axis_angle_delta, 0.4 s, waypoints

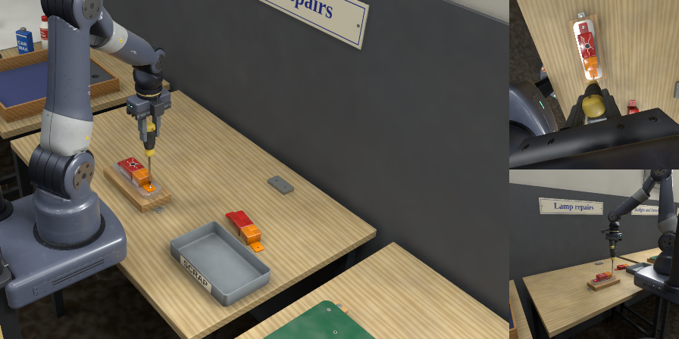R 369 138 233, 0 1 -100, 100 9 0, 31. Base. Camera -383 -1091 1136, 56 60 -57, 76 -64 8

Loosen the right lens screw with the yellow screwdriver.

position: 0.0 0.2 -0.9; rotation: -0.01 -0.01 1.00 30.6; gripper: 2.2
base: 0.0 0.0 0.0
